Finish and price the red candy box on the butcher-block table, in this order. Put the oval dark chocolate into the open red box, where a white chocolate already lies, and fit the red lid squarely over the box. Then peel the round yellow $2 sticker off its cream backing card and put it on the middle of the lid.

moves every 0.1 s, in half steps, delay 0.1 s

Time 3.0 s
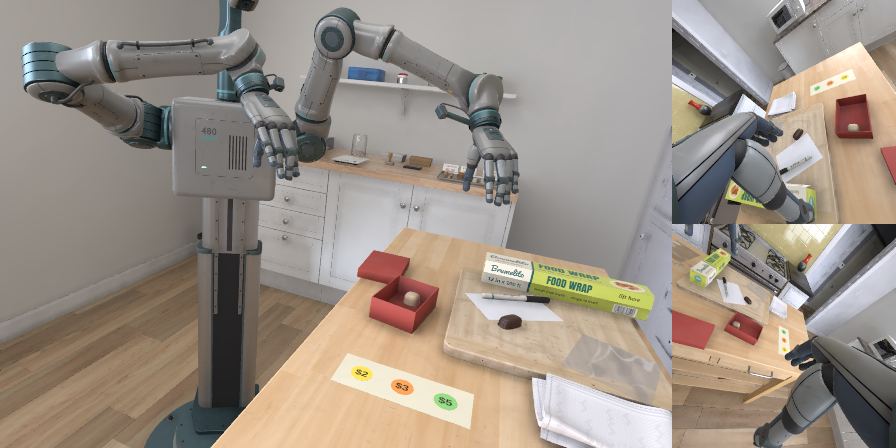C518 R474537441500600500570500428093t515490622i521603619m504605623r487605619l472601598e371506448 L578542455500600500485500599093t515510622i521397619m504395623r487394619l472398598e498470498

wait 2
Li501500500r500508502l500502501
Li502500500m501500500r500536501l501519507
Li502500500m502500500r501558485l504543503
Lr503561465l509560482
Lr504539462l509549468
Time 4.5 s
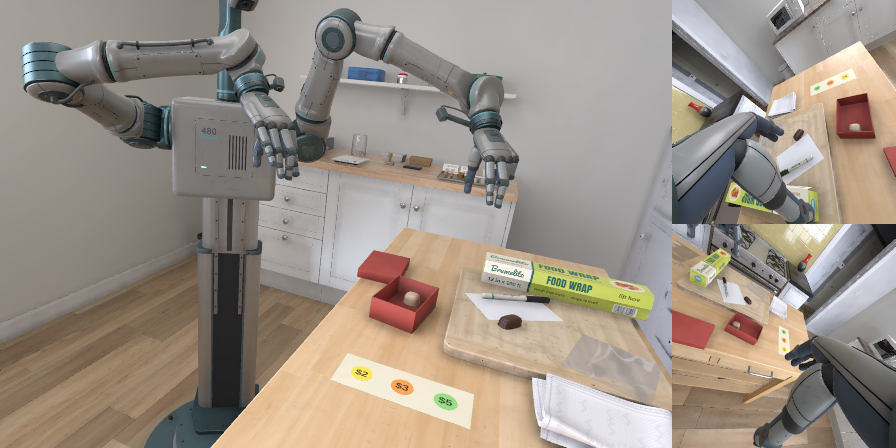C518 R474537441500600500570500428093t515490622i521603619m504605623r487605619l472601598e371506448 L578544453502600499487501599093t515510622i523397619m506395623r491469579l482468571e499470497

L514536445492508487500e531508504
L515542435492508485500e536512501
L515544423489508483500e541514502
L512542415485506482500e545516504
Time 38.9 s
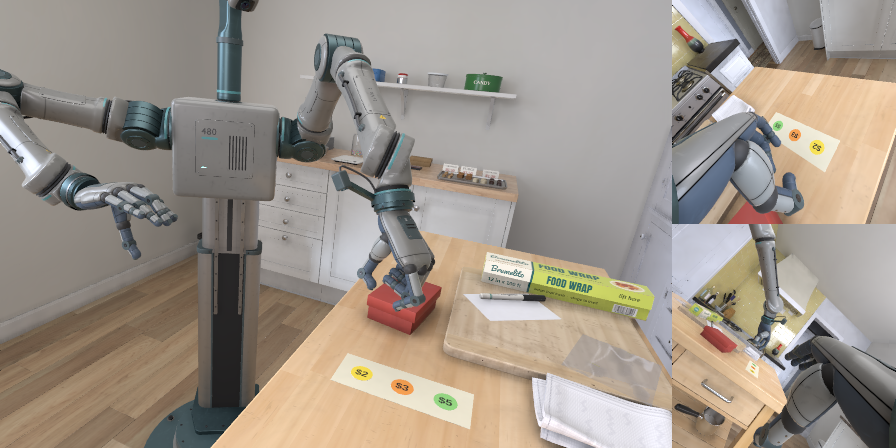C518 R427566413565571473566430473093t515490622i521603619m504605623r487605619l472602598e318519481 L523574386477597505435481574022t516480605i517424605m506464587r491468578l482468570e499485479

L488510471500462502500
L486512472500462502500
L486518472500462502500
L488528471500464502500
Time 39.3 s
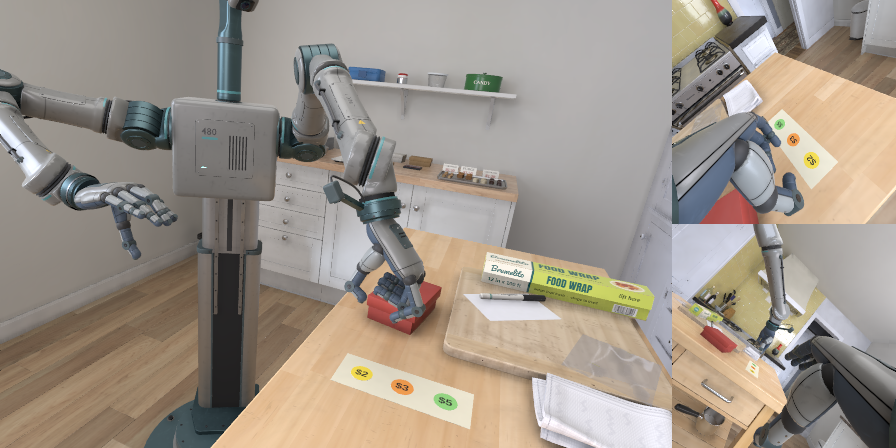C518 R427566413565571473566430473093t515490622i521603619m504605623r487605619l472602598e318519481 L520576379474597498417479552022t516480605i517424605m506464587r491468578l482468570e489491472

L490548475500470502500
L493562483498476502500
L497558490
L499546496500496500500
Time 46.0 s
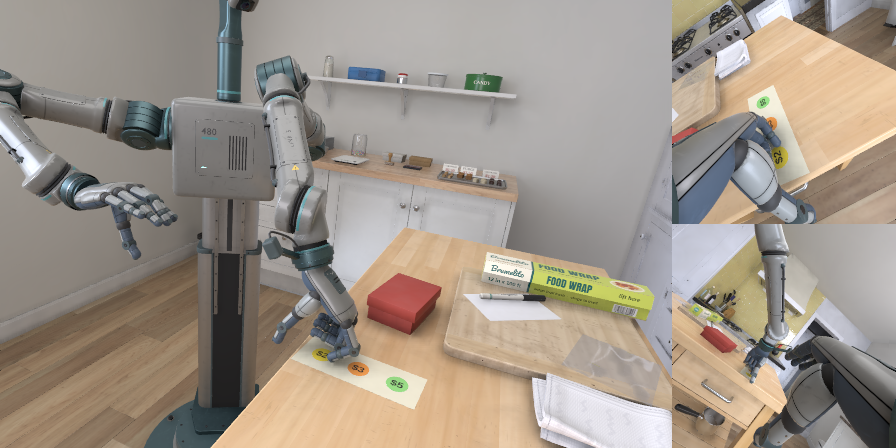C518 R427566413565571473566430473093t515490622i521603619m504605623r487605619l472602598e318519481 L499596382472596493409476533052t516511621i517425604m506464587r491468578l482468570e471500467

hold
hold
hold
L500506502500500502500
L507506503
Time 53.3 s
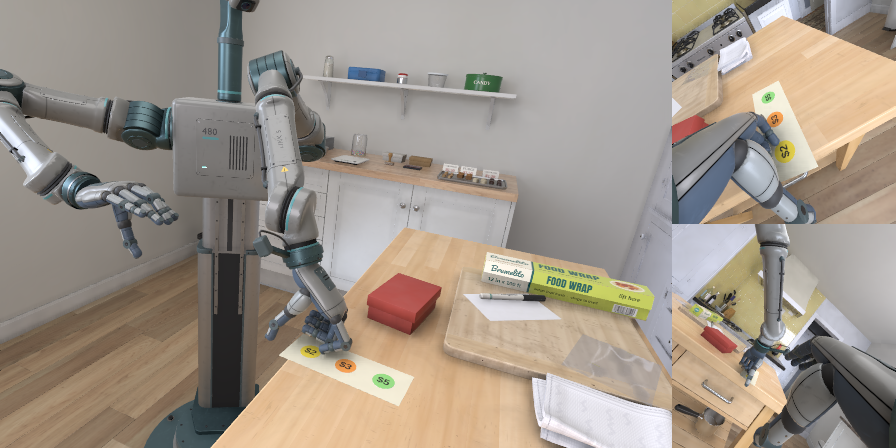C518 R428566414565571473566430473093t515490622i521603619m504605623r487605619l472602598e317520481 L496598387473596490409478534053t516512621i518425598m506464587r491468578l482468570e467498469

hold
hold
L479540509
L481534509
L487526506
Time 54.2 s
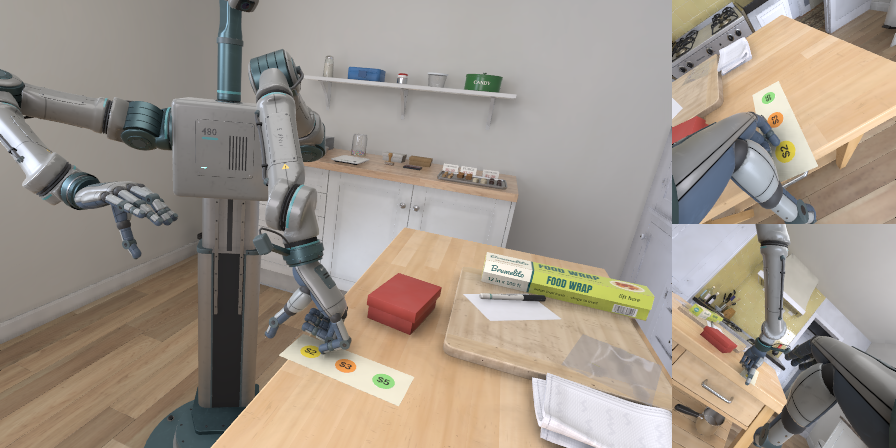C518 R427566414565571473566429473093t515490622i521603619m504605623r487605619l472602598e317520481 L496597387473596492409477534052t516511621i517425601m506464587r491468578l482468570e468497470

L498514500
L498514500
L498514500
hold
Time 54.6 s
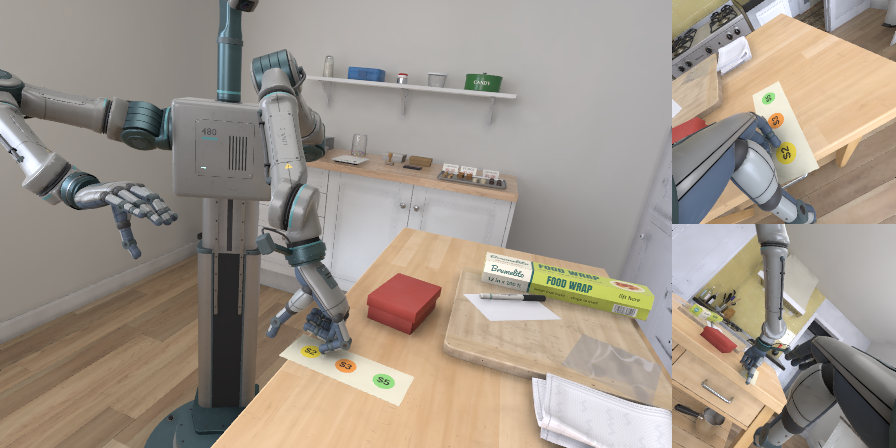C518 R427566414565571473566429473093t515490622i521603619m504605623r487605619l472602598e318520481 L496597387472596492409476534052t516512621i517426602m506464587r491468578l482468570e469497469

hold
hold
L500512500
L502510498
L505508495
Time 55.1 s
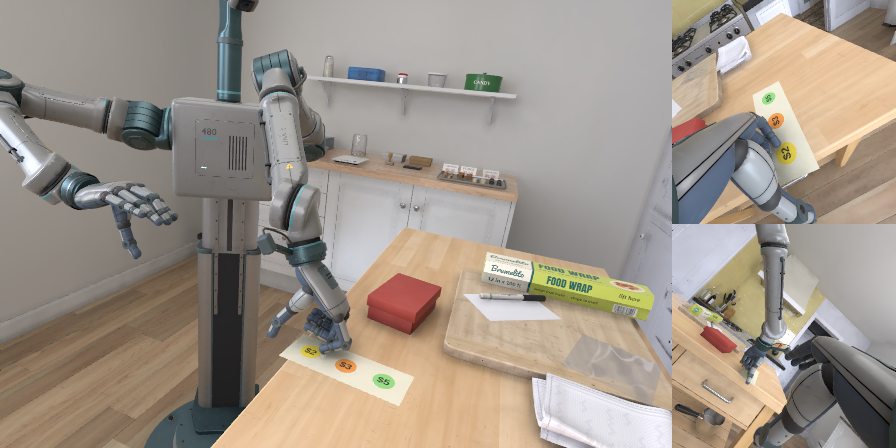C518 R427566414565571473566429473093t515490622i521603619m504605623r487605619l472602598e318520481 L497597387472596493409476534051t516512621i517427602m506464587r491468578l482468570e470497469

L507508493
L505508491
L503506492
L501506490
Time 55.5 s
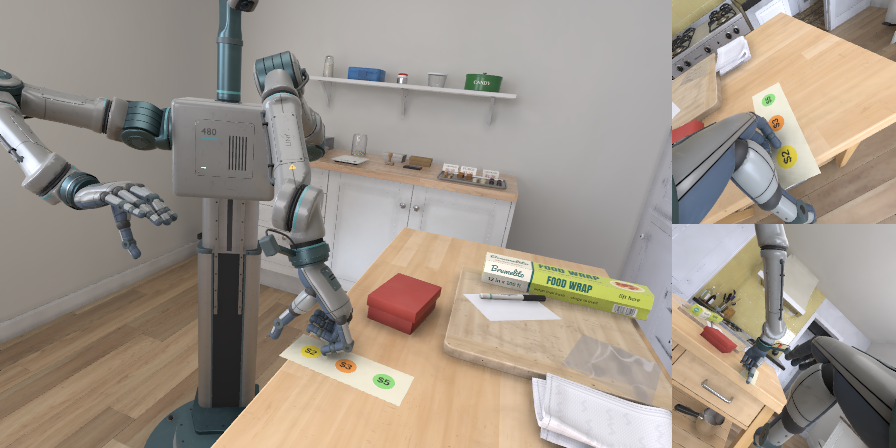C518 R427566414565571473566429473093t515490622i521603619m504605623r487605619l472602598e317520481 L498597386471596493409475534051t516511621i517428603m506464587r491468578l482468570e471498469

L499506490
L499506492
hold
L498508498
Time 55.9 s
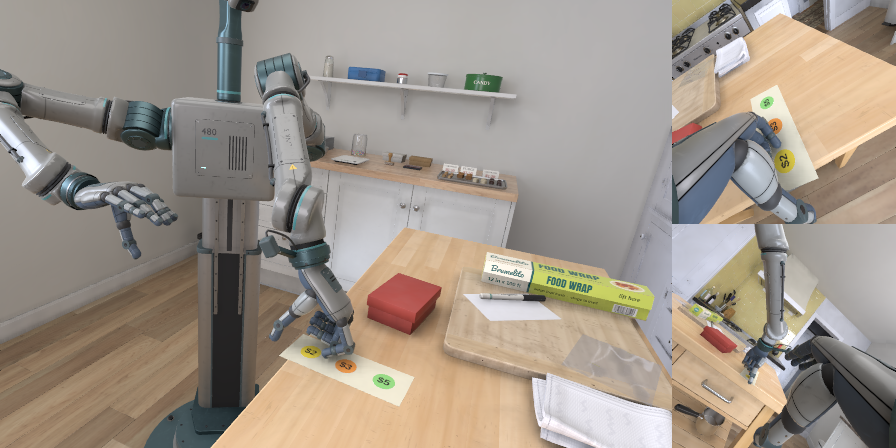C518 R427566414565571473566429473093t515490622i521603619m504605623r487605619l472602598e318520481 L498597384471596493409475534051t516511621i517427603m506464587r491468578l482468570e471498468

hold
hold
hold
hold
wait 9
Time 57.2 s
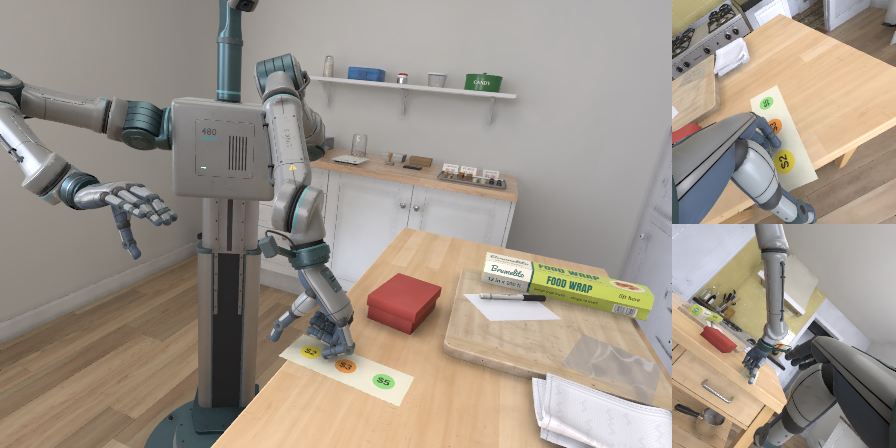C518 R427566414565571473566429473093t515490622i521603619m504605623r487605619l472602598e317520481 L498597384471596493409475534051t516512621i517427603m506464587r491468578l482468570e471499468

hold
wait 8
L500512500
L500514500
L498514500
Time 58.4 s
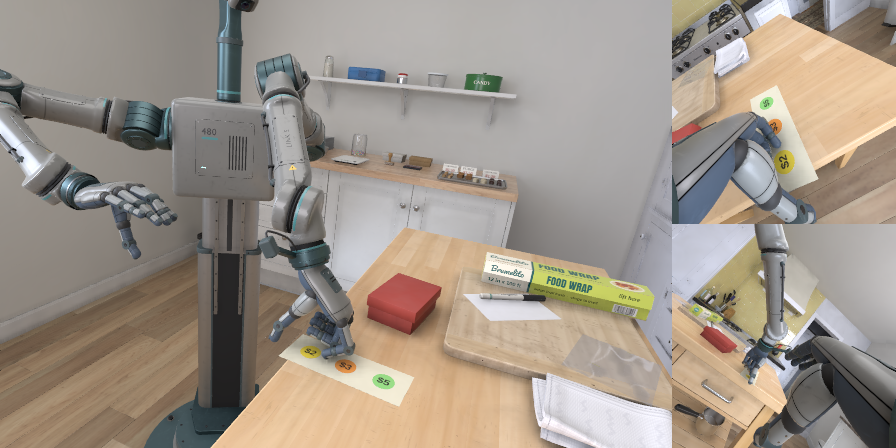C518 R427566414565571473566429473093t515490622i521603619m504605623r487605619l472602598e317520481 L498597384471596493409475534051t516512621i517428603m506464587r491468578l482468570e471499468

hold
L496514503
L495516505
L493516505
L493516505
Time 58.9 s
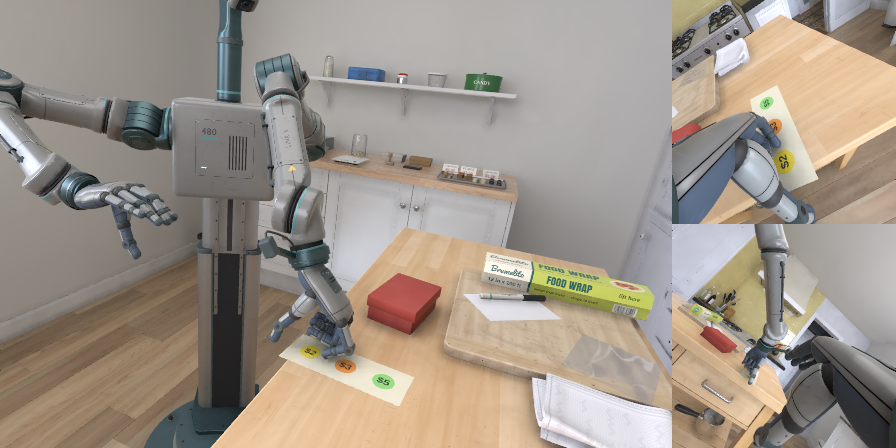C518 R427566414565571473566429473093t515490622i521603619m504605623r487605619l472602598e317520481 L498597384472596492409476534051t516512621i518427602m506464587r491468578l482468570e471499468

L491516505
hold
L493518505
hold
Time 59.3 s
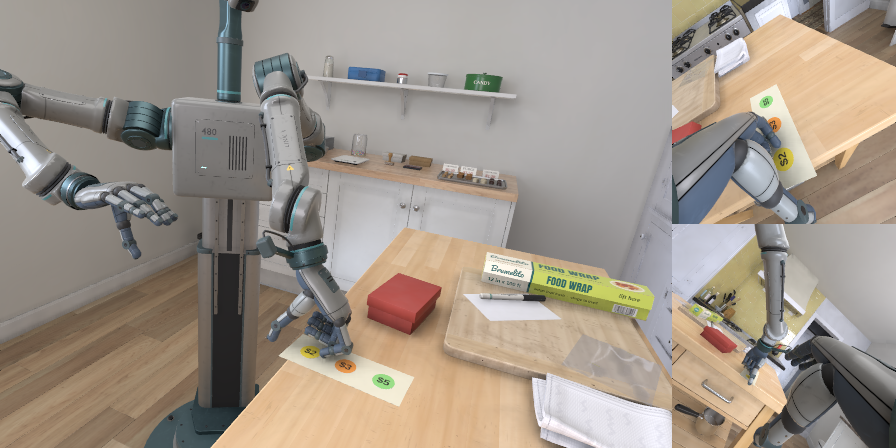C518 R427566414565571473566429473093t515490622i521603619m504605623r487605619l472602598e317520481 L497597384472596492409476534051t516512621i518428602m506464587r491468578l482468570e470499468

hold
hold
hold
hold
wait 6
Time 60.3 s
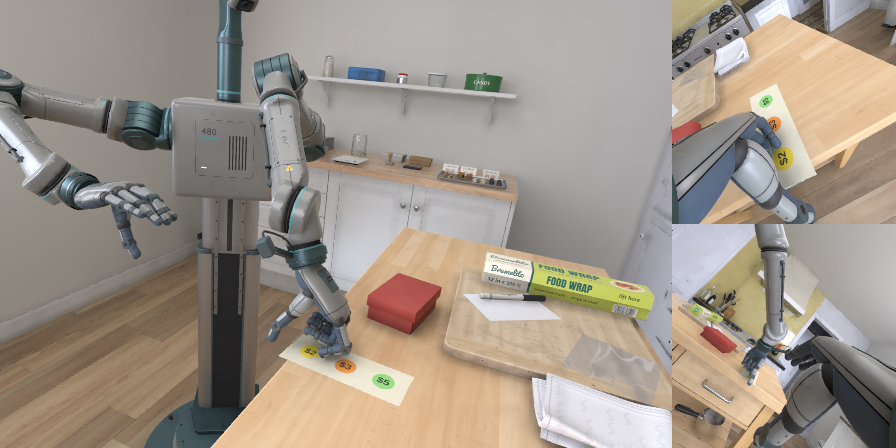C518 R427566414565571473566429473093t515490622i521603619m504605623r487605619l472602598e317520481 L497597384472596492409476534050t516511621i518429602m506464587r491468578l482468570e470499468

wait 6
Lt500502500
Lt499495501
Lt499483501
hold
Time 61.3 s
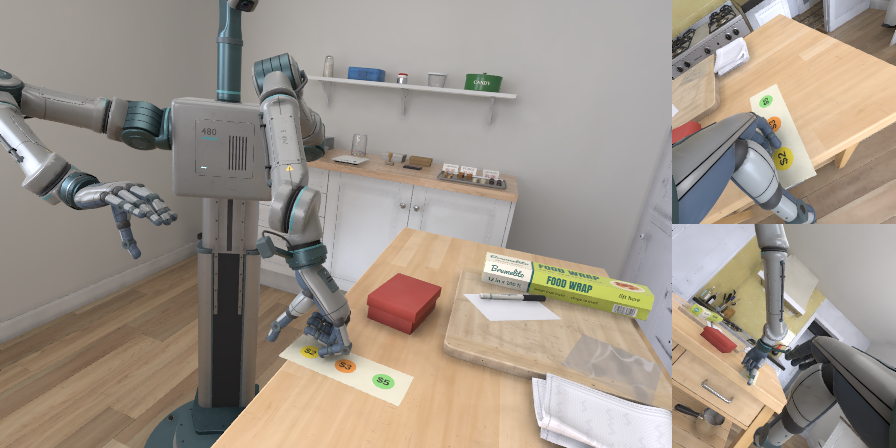C518 R427566414565571473566429473093t515490622i521603619m504605623r487605619l472602598e317520481 L497597384472596492409476534048t515510622i518429602m506464587r491468578l482468570e470499468

Lt500491500
Lt500496499
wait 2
Lt500501500
Lt500500501
hold
Lt500499500
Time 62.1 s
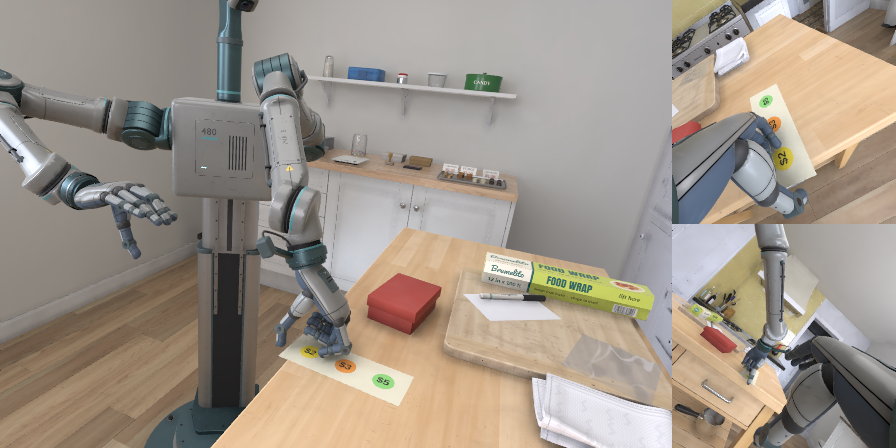C518 R427566414565571473566429473093t515490622i521603619m504605623r487605619l472602598e317520481 L497597384472596492409476534034t515496622i518429602m506464587r491468578l482468570e470499468

hold
Lt500502500
Lt500501500
hold
Lt500499500
Lt500501500
Lt499500500
Lt500499500
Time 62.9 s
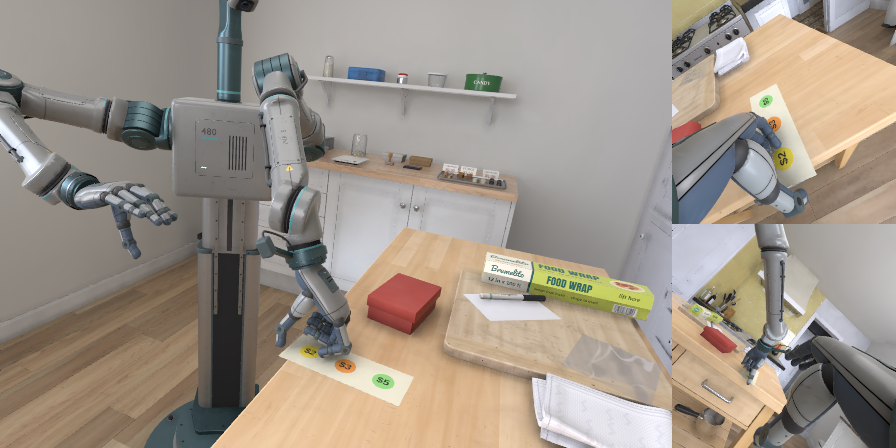C518 R427566414565571473566429473093t515490622i521603619m504605623r487605619l472602598e317520481 L497597384472596492409476534035t515496622i518429602m506464587r491468578l482468570e470499468

hold
Lt500501500
Lt500501500
Lt500500499
hold
Lt500501500
Lt499500500
Lt499500500
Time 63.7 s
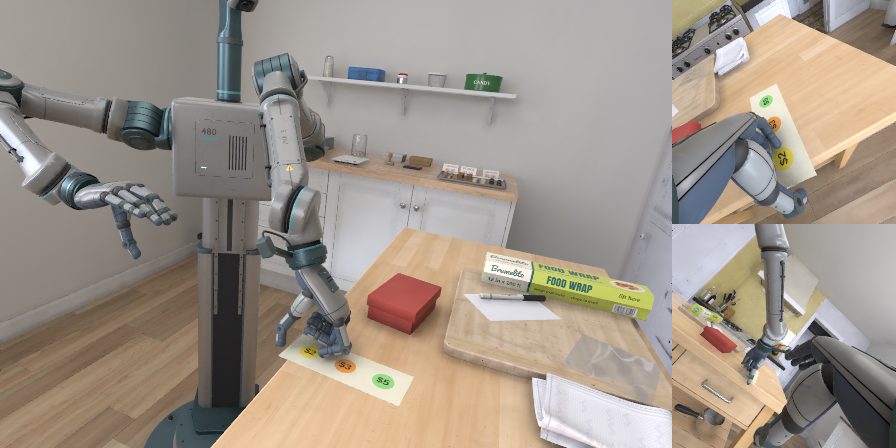C518 R427566414565571473566429473093t515490622i521603619m504605623r487605619l472602598e317520481 L497597384472596492409476534035t515496622i518429602m506464587r491468578l482468570e470499468

Lt500499500
Lt500501500
Lt501500500
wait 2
Lt500501500
Lt499500500
hold
Lt500499500
Lt500501500
Lt501500500
hold
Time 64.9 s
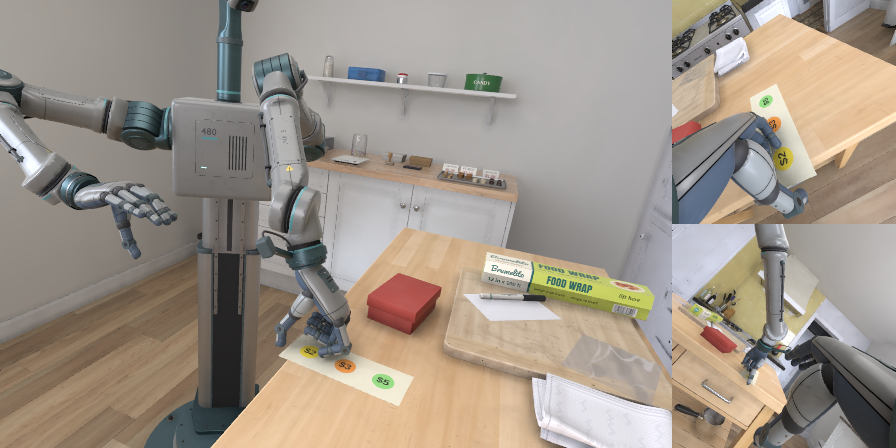C518 R427566414565571473566429473093t515490622i521603619m504605623r487605619l472602598e317520481 L497597384472596492409476534034t515496622i518429602m506464587r491468578l482468570e470499468

Lt500499500
Lt499501500
Lt499500500
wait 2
Lt500501500
Lt501500500
hold
Lt500499500
Lt500501500
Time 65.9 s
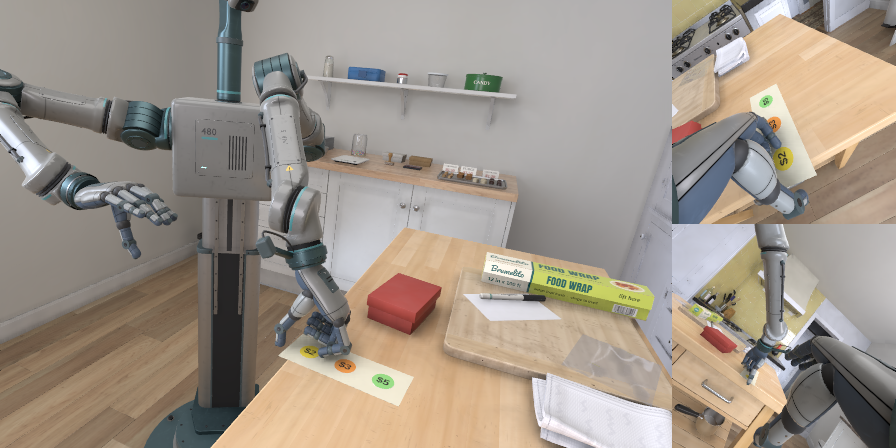C518 R427566414565571473566429473093t515490622i521603619m504605623r487605619l472602598e317520481 L497597384472596492409476534034t515495622i518429602m506464587r491468578l482468570e470499468

Lt499500500
hold
Lt500499500
Lt500501500
Lt501500500
hold
Lt500499500
Lt500501500
Lt499500500
hold
Lt500499500
